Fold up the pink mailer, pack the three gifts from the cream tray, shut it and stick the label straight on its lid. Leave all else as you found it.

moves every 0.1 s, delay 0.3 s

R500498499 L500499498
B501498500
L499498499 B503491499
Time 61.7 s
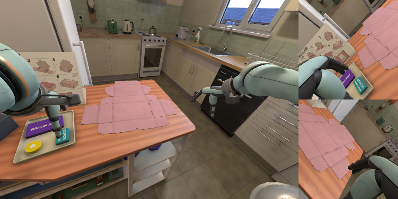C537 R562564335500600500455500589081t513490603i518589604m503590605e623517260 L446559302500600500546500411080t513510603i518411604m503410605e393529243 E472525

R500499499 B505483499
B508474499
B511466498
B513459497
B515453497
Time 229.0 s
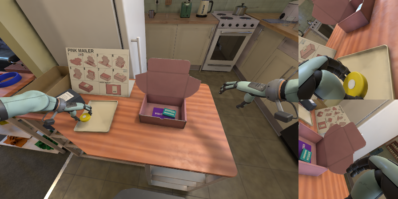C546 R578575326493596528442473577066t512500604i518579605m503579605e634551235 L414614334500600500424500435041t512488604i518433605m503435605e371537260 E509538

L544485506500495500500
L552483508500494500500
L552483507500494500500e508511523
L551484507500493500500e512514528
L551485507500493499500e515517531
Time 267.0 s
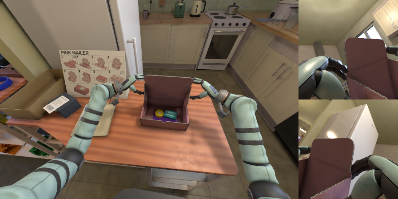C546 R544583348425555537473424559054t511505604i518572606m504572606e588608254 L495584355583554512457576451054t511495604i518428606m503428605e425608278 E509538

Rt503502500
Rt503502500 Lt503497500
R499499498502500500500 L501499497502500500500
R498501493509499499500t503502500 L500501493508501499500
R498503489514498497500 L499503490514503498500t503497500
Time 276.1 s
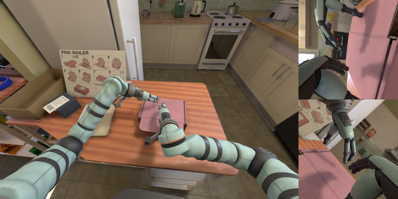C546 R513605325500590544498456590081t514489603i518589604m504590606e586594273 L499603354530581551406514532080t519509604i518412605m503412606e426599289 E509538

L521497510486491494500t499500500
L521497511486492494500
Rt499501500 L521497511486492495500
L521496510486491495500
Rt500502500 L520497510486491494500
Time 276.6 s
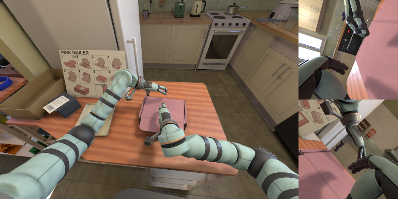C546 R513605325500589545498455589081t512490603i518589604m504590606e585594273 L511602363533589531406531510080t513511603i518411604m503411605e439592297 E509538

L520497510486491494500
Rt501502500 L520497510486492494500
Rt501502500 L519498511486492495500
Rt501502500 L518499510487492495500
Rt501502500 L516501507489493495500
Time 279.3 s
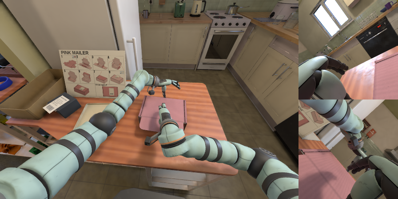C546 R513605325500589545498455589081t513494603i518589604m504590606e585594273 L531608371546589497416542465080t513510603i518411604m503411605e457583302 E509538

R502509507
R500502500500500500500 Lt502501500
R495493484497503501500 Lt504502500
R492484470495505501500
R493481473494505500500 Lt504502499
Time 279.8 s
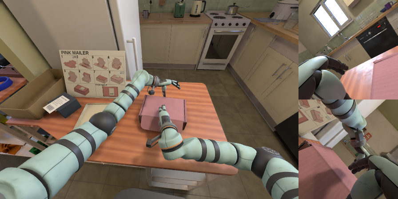C546 R514612329500586552498448586081t514493603i518589604m504590606e588593273 L531608371546589497416542465080t510509604i518411604m503411605e457582302 E509538

R495481483493503500500e478514494
R497482492492501500500t500497501e482506499
R499483498492501500500t499496501e483504501 Lt499500500
R500483501492500500500t499496500 L500498499
R500484501492500500500 Lt498500501
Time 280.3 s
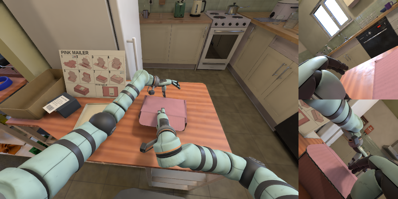C546 R511605318502590543504457590081t513494603i518589604m504590606e579602268 L531608371546589497416542465080t514511603i518411604m503411605e457583302 E509538

R500483501492500500500
R500484500493500500500
R500490499496500500500
hold
hold
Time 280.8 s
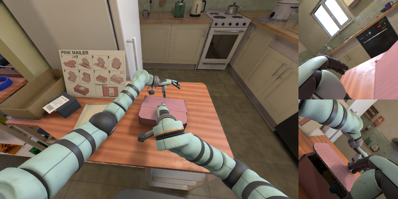C546 R511596318501597526504474596081t513489603i518589604m504590606e564605267 L531608371546589497416542465080t513511603i518411604m503411605e457583302 E509538

hold
hold
R500498500
hold
hold
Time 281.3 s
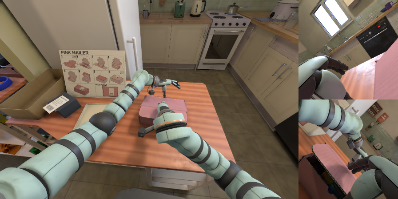C546 R511594318501597524504476597081t513489603i518589604m504590606e563605267 L531608371546589497416542465080t513511603i518411604m503411605e457583302 E509538

hold
R501499502499500500500 L501498501
R501500504498500500500 L502498503
R502500505498500500500
R502500506e507494507
R501499506499500500500e508493507
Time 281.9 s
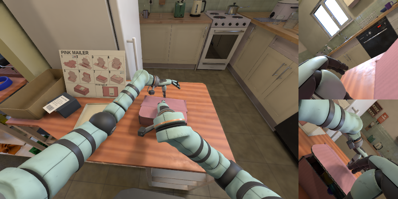C546 R511594319501597523504477597081t513489603i518589604m504590606e563605268 L532608372546589497416542465080t513511603i518411604m503411605e458581303 E509538

R501499506e507494506
R502499506e510492508
R502499507e512490509
R502498507e511491508
R502499506502499500500e511492506
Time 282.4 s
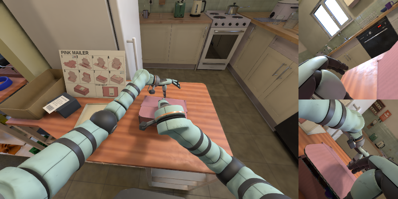C546 R512595323501598520504480598081t513489603i518589604m504590606e566602271 L532608372546589497416542465080t513511603i518411604m503411605e458581303 E509538

R501501505505500500500
R501501504507500500500t500501500
R500502502508500500500
R501502502509500500500t500503501 Lt504501500
R501502503510500500500t500504501
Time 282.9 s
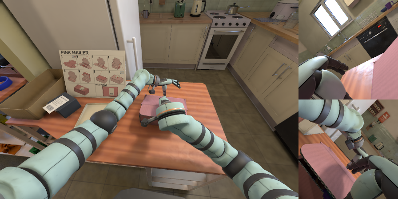C546 R513595327501597524504476597081t512488603i518589604m504590606e571599273 L532608372546589497416542465080t511510603i518411604m503411605e458581303 E509538

R501502503511500500500t500505502 Lt505502500
R501502503511500499500 Lt507504499
R502502504511500499500t500507502
R501503504510500500500 Lt509505499
R501503505510500500500t500505502e512492503 Lt509505499
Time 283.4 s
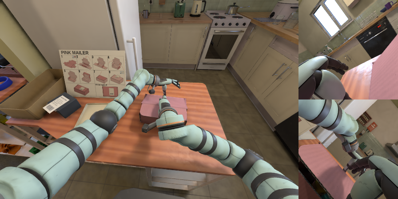C546 R513597329502591540504460591081t513486602i518589604m504590606e578597273 L532608372546589497416542465080t508508604i518411604m503411605e459581303 E509538

R502503506510500500500 Lt510506499
R502503506509500500500 Lt511506498
R502503507509500499500 Lt511507498
R502502508509500499500 Lt512507498
R502501507508500500500
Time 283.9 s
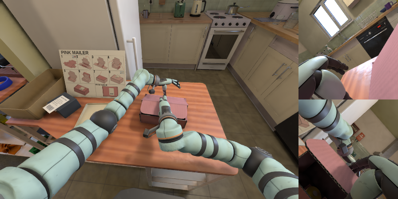C546 R514598332502582557504443582081t513490603i518589604m504590606e583594274 L532608372546589497416542466080t509508604i518411604m503411605e459580303 E509538

R502501507507499500500t499502500
R502502509505499500500
R502503510503500500500
R502503510i500498501 L500499498499499500500
R502503510i500497501e501493505
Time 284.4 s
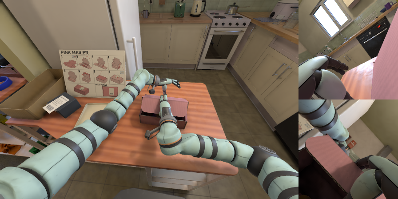C546 R515599336503572569503431572081t513491604i518590603m504590606e586592274 L532608372546589497416542466080t513510603i518411604m503411605e459581303 E509538

R502503510494500500500i500495502e500492506 Lt510506498
R502503510487500500500i500493502e498492507 L500499498t512507498
R502504511484501500500t499503500i500491503e497492508
R501505510484500500500t499504500i500488504 Lt516509497
R501505508488500500500i500485505 Lt518510497
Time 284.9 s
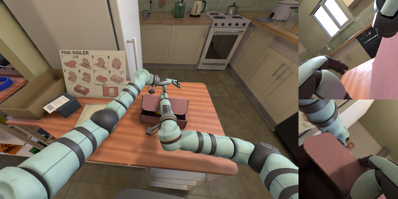C546 R516600341502573568503432573081t513491603i518594602m504590606e586589277 L532608373546589497416542466080t508508603i518411604m503411605e459580304 E509538

R501505506i500483505 L500499498t521511497
Rt498502500i500487503 Lt517508497
Ri500492502
Lt509505498
Ri500497500 Lt509504498
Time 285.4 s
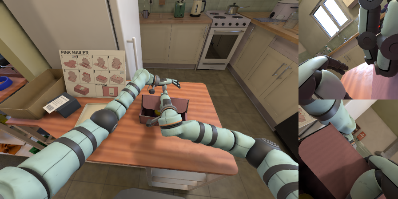C546 R516601343502584555504445584081t514492603i518581606m504590606e585588278 L532608372546589496416542466080t516512603i518411604m503411605e459580303 E509538

Ri500498500 Lt509503498
Ri500500499 Lt508502499
Lt506501499
Rt498502500 Lt504501499
Ri500501500 Lt503500500
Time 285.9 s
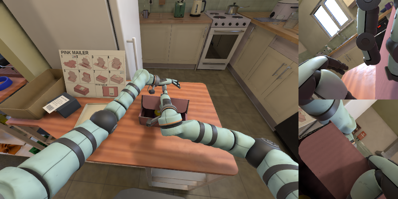C546 R516601343502584554504445584078t513493603i518577607m504590606e585588278 L532608372546589497416542465080t519514602i518411604m503411605e458581303 E509538

hold
Lt503499500
Lt501499500
Lt500499500
hold
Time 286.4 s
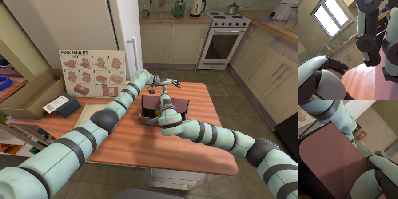C546 R516601343502584554504446584078t513493602i518579606m504590606e585588278 L532608372546589497416542465080t517513602i518411604m503411605e458581303 E509538

Lt501499500
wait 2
Ri500498501
Lt501499500
Rt499504502i500497501m500491500
Ri500493500m500481501 Lt501498501
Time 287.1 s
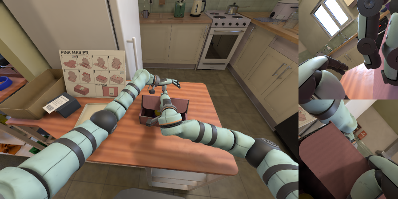C546 R516601343502584554504446584079t513493602i518580606m504590606e585588278 L532608372546589497416542465080t515511603i518411604m503411605e458581303 E509538

Ri500494500m499482501
Rm499485501
Rm499484499 Lt499500500
Rm500482497 Lt497501500
Ri500497500m500482497 Lt497502500
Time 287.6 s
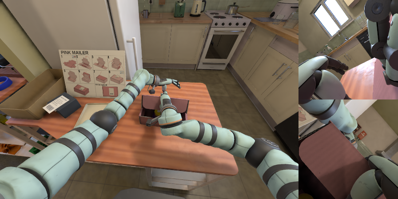C546 R516601343502584554504446584072t513492603i518578606m503576607e585588278 L532608372546589497416542465080t516509604i518411604m503411605e458581303 E509538

Rm500482496
Rm501482496
hold
Rt499506501m501488498
Rt499507502
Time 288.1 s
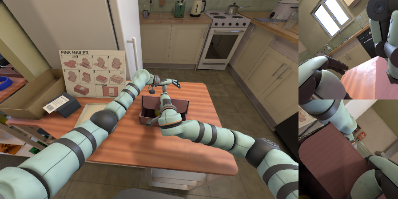C546 R516601343502584555503445584066t513492603i518575606m502568606e585588278 L532608372546589497416542465080t513510603i518411604m503411605e458581303 E509538

hold
Rt499507501m501491499
hold
Rt499506501
R500501499496500500500
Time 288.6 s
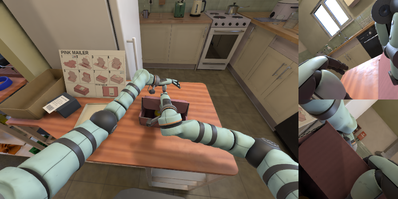C546 R516601343503584555503445584064t512493604i518574606m503565605e585588278 L532608372546589497416542465080t513510603i518411604m503411605e458581303 E509538

R499503499491500501500
R499506499488500501500
R500506500486500501500
R500505500487500501500
R499505498489500500500m500491498
R499505497490500500500t500504501m501487497e497496504
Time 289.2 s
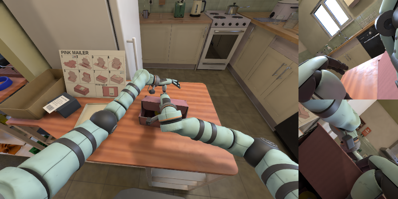C546 R516603343502590543504456590061t512494604i518574606m503562605e584588279 L532608372546589497416542465080t513510603i518411604m503411605e458581303 E509538

R499504497492500500500
R499504497493500501500t499506501
R499505497492499501500m501483496
R499505497491499500500
R499505497489500500500
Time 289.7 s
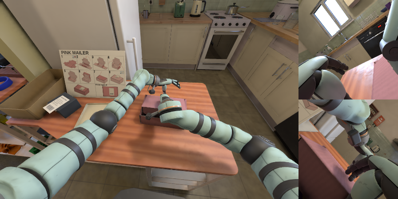C546 R516605342502596529504471596067t513491603i518574606m503568606e582587280 L532608372546589497416542465080t512510603i518411604m503411605e458581303 E509538

R499505497490500501500
hold
hold
Rm500494499
Rm500497500
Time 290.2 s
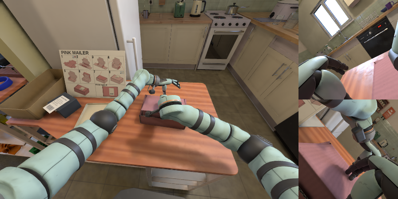C546 R515606340501599517504483599065t513491603i518574606m504563605e580587281 L532608372546589497416542465080t512510603i518411604m503411605e459581303 E509538

Rm500498501
R501500498497500500500 Lt501501500
R501501496495500500500m500497500 Lt502501500
R501501495493500500500
R501503493491500500500 L499490499500499500500
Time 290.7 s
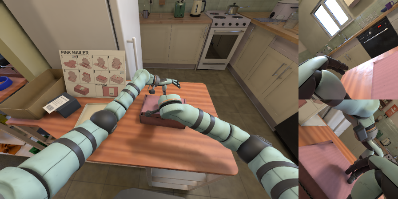C546 R515607340501599514504486599062t512492603i518574606m504560605e580587281 L532608372546589497416542465080t512510603i518411604m503411605e458581303 E509538

R502505492489500501500m500496499 L497474501501498501500
R502506491488500501500m500494499 L489469498501495502500
R501507490487500500500i500499500m500494499 L479477491502491504500t499500500
R500505492490500500500i500497500m500495499 L470486485503488505500
R500506495494500500500 L464492482502487506500e465524486
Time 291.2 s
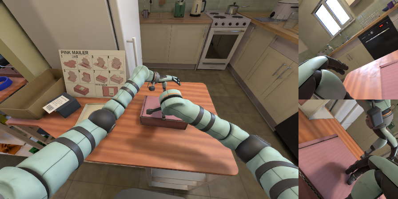C546 R516609336500600497503503600054t511498605i518575606m504555604e579587281 L529600372544590499417541462080t513511603i518411604m503411605e454581303 E509538

R500507498 L462496482502486506500
Ri500492501 L463496483503486506500
L463495482503486507500
L462495482502486507500
L471496487501489506500
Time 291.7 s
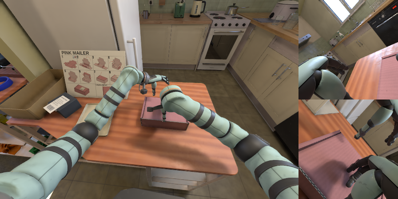C546 R516609335499599490504510599054t511499605i517580605m504550603e579586282 L512596365534593513424535445080t512511603i518411604m503411605e439592298 E509538

L487498495
L498499499500499501500
L501499500
hold
R504498498498500499500t501505500i500494500m499511502 L492496494499496500500t500495501i500504501m500505500
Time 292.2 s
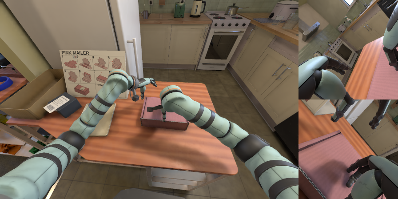C546 R516609335499599490504510599053t511499605i517580605m504550603e579587282 L498594359522595522433531433080t512511603i518411604m503411605e426597292 E509538

R510481496499499499500t501510500i500488500 L477490484499490501500t500489501i500510501m500511500e487506491
R520469494503498500500t501511500i500489500 L466486476498487502500m500511500e481506487
R532470491507498500500t501511500i500488500 L463485472498486502500t500488500i500511500m500511500e478502487
R541475489509497500500t500511500i500495500 L464485471498485502500t500488500i500512500m500512500
R545479489511496500500t500505500i500495500 L465485472498484502500t500487500i500512500m500512500
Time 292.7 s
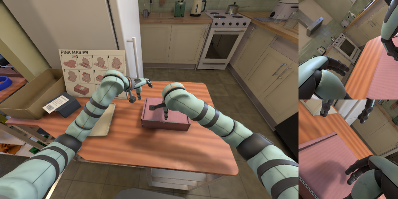C546 R521602333499600492502508600045t512507605i517569605m503560605e583584281 L489591352518596523441529424069t513502604i518420605m503420605e421598287 E509538

R547481490512496500500t500504500 L473489480498488501500t500487500i500512500m500512500
R547481491511497499500i500497500m500499500 L487495491t500495500i500502500m500501500
R546481491511497499500t501508499i500494499m500498500 L497498497499499501500t501484498i499509499m500504499
R546482490511497500500t500502500i501500500m500501500 Lt500499500i500504500m500504500
R536485491509497500500i500501500m500501500 Lt500495499i500506499m500504499
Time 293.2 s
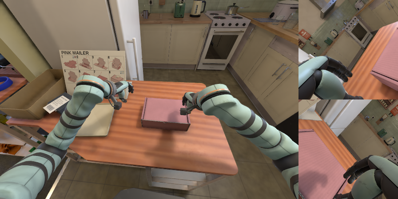C546 R545591329499599513496487599032t513516605i517561605m503561605e606583268 L473586342512596524459527413037t513485604i518435605m503435606e411598283 E509538

R516492495 Lt501485496i500512497m500509498
Lt500502500i500499500m500501500
Li500496501
hold
R500499499 L500499499t500505501
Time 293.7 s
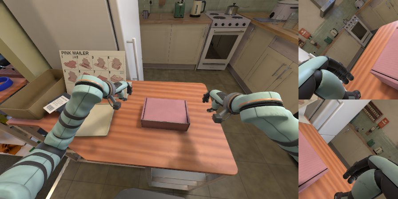C546 R559585326498597525492475596030t513518605i518560605m503561605e617582255 L473585342511597523459526413017t513473602i518446604m503442604e410598284 E509538

B500501500
B499509505
B497522511
B496531515
B496529515
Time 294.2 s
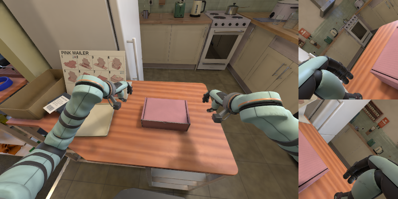C546 R559585326498597525492475596030t513518605i517560605m503561605e617581255 L473586342511597523459526413030t513482604i518439605m503439605e410598284 E509538

B498517509
hold
hold
hold
R499498499501500500500
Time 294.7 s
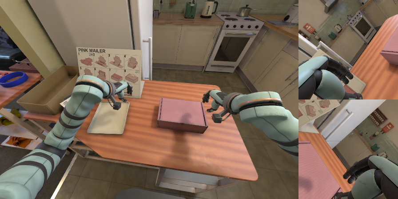C546 R561585326499597525492475597030t513518605i517560605m503561605e621581254 L475586342512597523459526413031t513483604i518439605m503439605e415597284 E509538

hold
hold
hold
hold
L480502499504501498500
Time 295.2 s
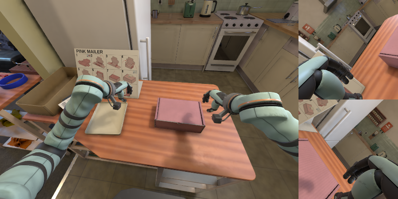C546 R560585326499597525492474596030t513518605i517560605m503561605e618582254 L473586342511597523459526413031t513483604i518439605m503439605e411598283 E509538

L456505498508502495500
L446507497510502494500e471516448
L446507498510502494500e479515448
L448508499510502495500e483511451
L449508499509502495500e487507455
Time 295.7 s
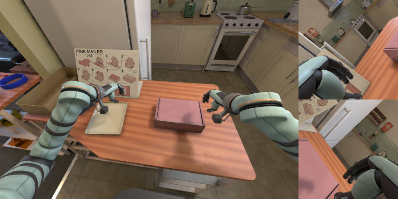C546 R560585326498597525492474596030t513518605i517560605m503561605e617582254 L458588342517593532459536417031t513483604i518439605m503439605e400602268 E509538

L449508499509502495500e491505460
L449507499510501495500e495504465
L448507499510501495500e497503472
L448508499510502495500e500502480
L449508499510502495500e502503487
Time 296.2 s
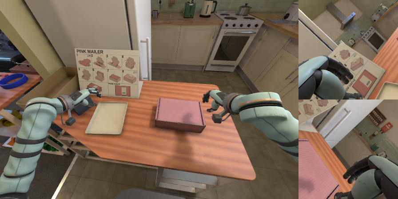C546 R560585326498597525492475596030t513518605i517560605m503561605e617582255 L430592342529583547461555426031t513483604i518439605m503439605e394606244 E509538

L449507499510501495500e504504496
L449508500510501495500
L451509500510502495500
L453512502510502495500
L455516505511503495500
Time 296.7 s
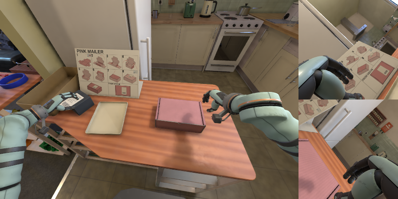C546 R560585326498597525492475596030t513518605i517560605m503561605e618582255 L401597342539569561465572440031t513483604i518439605m503439605e395607238 E509538

L457521508513503494500
L463523510513502494500
L480514507508501497500
L495503503502501500500
hold
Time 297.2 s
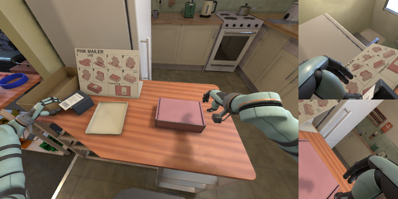C546 R560585326498597525492474596030t513518605i517560605m503561605e618582255 L378606345549551571472586458031t513483604i518439605m503439605e395605249 E509538

hold
hold
hold
hold
L502498500
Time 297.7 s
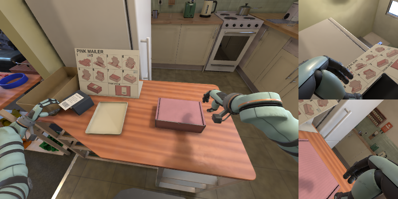C546 R560585326498597525492474596030t513518605i517560605m503561605e618582255 L375608347550547573473588462031t513483604i518439605m503439605e394603256 E509538

hold
hold
hold
L503504501500499499500
L505509504
L507508507
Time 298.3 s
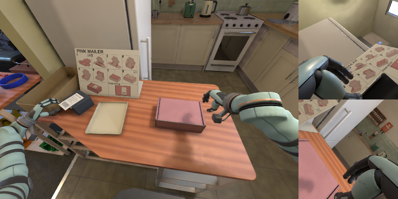C546 R560585326498597525492475596030t513518605i517560605m503561605e618582255 L375608347550547573473588461031t513483604i518439605m503439605e394603256 E509538

L507505508
L505501504
L502499500
hold
hold
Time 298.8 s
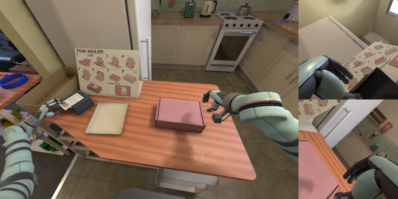C546 R560585326498597525492475596030t513518605i517560605m503561605e618582255 L378612350550547573474588461031t513483604i518439605m503439605e396603259 E509538

hold
hold
L500497499
hold
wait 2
Lt500495500i500504500m500505500
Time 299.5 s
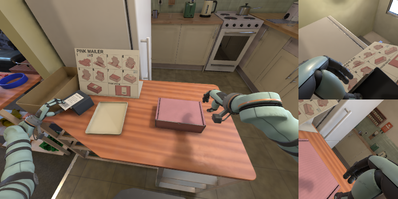C546 R560585326498597525492475596030t513518605i517560605m503561605e618582255 L377612350550547573474588461031t513483604i518439605m503439605e396603259 E509538

hold
Lt500495500i500504500m500505500
Lt500496500i500504500m500505500
Lt500496500i500504500m500505500
Lt500496500i500505500m500505500
Lt500496500i500505500m500505500
Lt500496500i500505500m500505500
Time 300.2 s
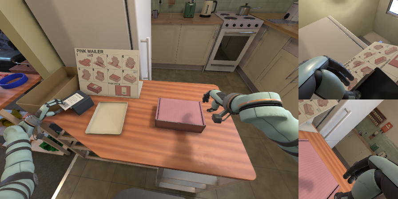C546 R560585326498597525492475596030t513518605i517560605m503561605e618582255 L377612350550547573474588461020t513477604i518444605m503445605e396603259 E509538

Lt500496500i500505500m500505500
Lt500496500i500505500m500505500
Lt500496500i500505500m500505500
Lt499496500i500505500m500504500
Lt500498500i500504500m500501500
